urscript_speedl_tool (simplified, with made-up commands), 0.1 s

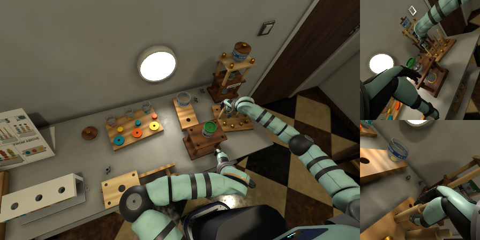R 330 844 561, 1 100 0, -36 0 93, 18, tips 13 22 105, 20 53 106, 5 53 105. L 212 692 185, 0 100 0, 2 0 -100, 77, tips 13 6 105, 20 -84 105, 5 -85 105. Base. Camera 965, 6 87 49, 100 -7 0

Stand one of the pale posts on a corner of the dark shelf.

right: speedl(in_tool([0.000, 0.000, 0.000, 0.00, 0.00, 0.00]), a=5)
right: rq_move(249)
right: set_thumb([0.004, 0.051, -0.023])
right: set_index([-0.005, -0.024, -0.005])
right: set_middle([0.000, -0.024, -0.014])
left: speedl(in_tool([0.000, 0.000, 0.000, 0.00, 0.00, 0.00]), a=5)
left: rq_move(11)
left: set_thumb([0.000, 0.000, 0.000])
left: set_index([0.000, 0.000, 0.000])
left: set_middle([0.000, 0.000, 0.000])
set_base([0.000, 0.000, 0.00])
